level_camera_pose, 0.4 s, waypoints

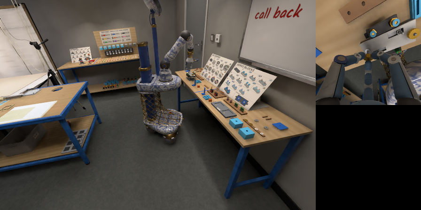R 355 559 1716, -4 100 1, -71 -2 -70, 16, tips 0 -17 146, 14 8 146, -13 7 146. Base. Camera 1392, -5 53 85, 100 9 0
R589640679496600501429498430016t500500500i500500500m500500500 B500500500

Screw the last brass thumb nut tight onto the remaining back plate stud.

R590638676495600502429497430001t500503499i496497498m502498498
